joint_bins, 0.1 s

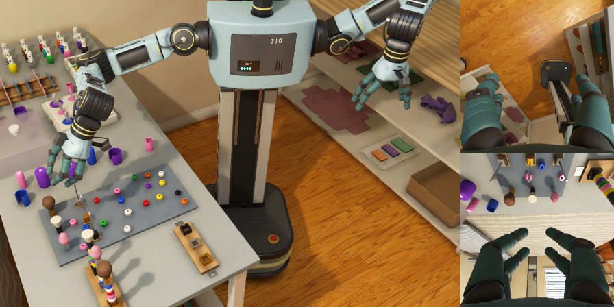R joints 27 74 -13 101 44 -98 -18, 478 -565 226, 25 -52 -82, 90 43 0, 25, tips 19 -21 131, 19 21 131, -19 21 131, -19 -21 131. L joints -9 130 31 111 -47 90 -54, 385 276 361, 0 0 -100, 0 -100 0, 112, tips 19 66 131, 19 -66 131, -19 -66 131, -19 66 131. Torso joints 693. Base. Camera 1333 -246 1076, -73 10 -68, 10 99 4

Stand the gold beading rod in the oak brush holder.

113 133 132 135 131 134 138 57 128 128 128 128 128 128 128 128 128 128 128 128 128 128 128 128 128 128 128 255 128 128 128 128 128 128 128 128 128 128 128 128 128 128 128 128
